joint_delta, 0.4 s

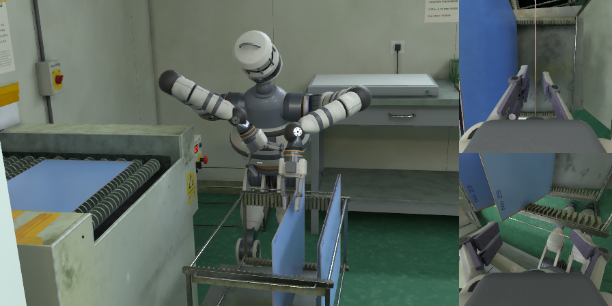R joints 146 21 62 129 -62 -30 88, 258 53 47, -14 50 -86, -5 -87 -50, 120. L joints 135 32 60 96 -94 -59 62, 545 156 18, 38 -1 -92, -5 -100 -1, 24. Torso joints 375. Camera 2203 349 686, -93 -22 -28, -22 98 -4

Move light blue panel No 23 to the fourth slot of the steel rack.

R501500500500500500500500 L524503508496528481480500
